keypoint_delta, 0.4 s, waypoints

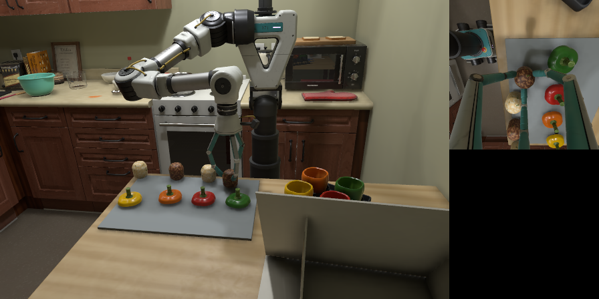R -3 491 921, 0 100 1, -64 1 -77, 40, tips 0 -25 198, 24 14 199, -23 14 199. Base. Camera 544, -2 40 91, 100 4 0

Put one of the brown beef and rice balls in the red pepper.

R504485496490500488511500513t500520494i472484490m527484490 B500500500
